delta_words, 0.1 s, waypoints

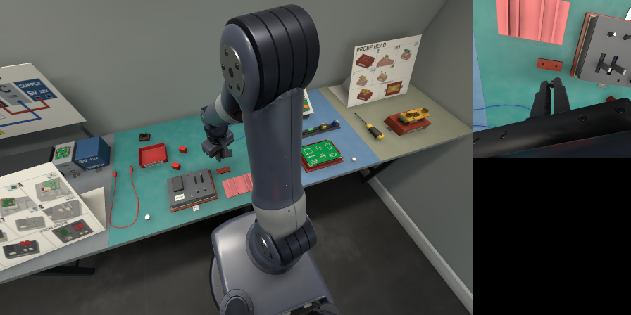R -65 616 403, 0 100 0, -72 0 -70, 8. Base. Head -17 57. Camera 732, 0 84 55, 100 0 0

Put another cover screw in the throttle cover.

R left 30 up 5 near 10 ccw 36 close 8 B500500500
